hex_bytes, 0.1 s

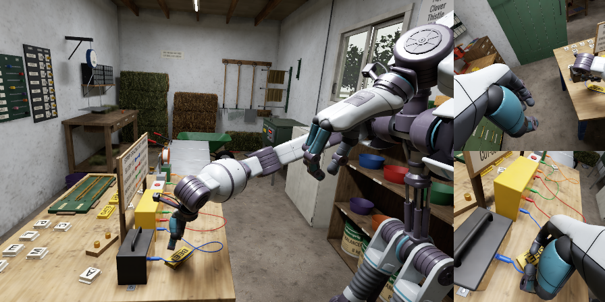R -155 552 747, -21 95 -21, -5 21 98, 11, tips 24 36 133, 26 81 135, 9 54 93. L 208 154 483, -6 98 17, 94 0 35, 23, tips 21 -36 153, 30 -80 155, 6 -80 154. Base. Camera 643, 2 26 96, 100 -6 0

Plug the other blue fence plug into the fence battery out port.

7617EE75B800800800E79800800800800800800800800800800800800800800800CCC800800800800800800800800800800800800
